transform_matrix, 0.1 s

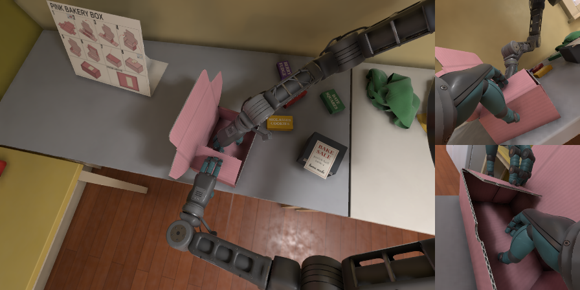R 532 109 797, 0 0 -100, 79 62 0, 52, tips 15 13 124, 21 80 125, 4 80 125, -12 80 122. L 540 238 871, -2 -63 -77, 3 77 -64, 77, tips 15 -1 125, 21 -94 125, 4 -92 125, -13 -93 122. Base. Camera 441 335 1545, 18 -27 -95, -95 -31 -9
right matrix: -0.618 0.786 0.004 0.532 0.786 0.618 0.000 0.109 -0.002 0.003 -1.000 0.797; gripper: 0.052; thumb: 0.015 0.013 0.124; index: 0.021 0.080 0.125; middle: 0.004 0.080 0.125; ring: -0.012 0.080 0.122
left matrix: -0.999 0.028 -0.024 0.540 0.037 0.772 -0.635 0.238 0.001 -0.635 -0.772 0.871; gripper: 0.077; thumb: 0.015 -0.001 0.125; index: 0.021 -0.094 0.125; middle: 0.004 -0.092 0.125; ring: -0.013 -0.093 0.122
base: 0.000 0.000 0.000

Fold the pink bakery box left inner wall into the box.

right matrix: -0.615 0.788 0.006 0.531 0.788 0.615 0.002 0.108 -0.002 0.006 -1.000 0.794; gripper: 0.048; thumb: 0.016 0.017 0.124; index: 0.021 0.079 0.125
left matrix: -0.999 0.027 -0.024 0.540 0.036 0.774 -0.632 0.235 0.001 -0.632 -0.775 0.868; thumb: 0.015 -0.001 0.124; index: 0.021 -0.093 0.126; ring: -0.013 -0.092 0.122
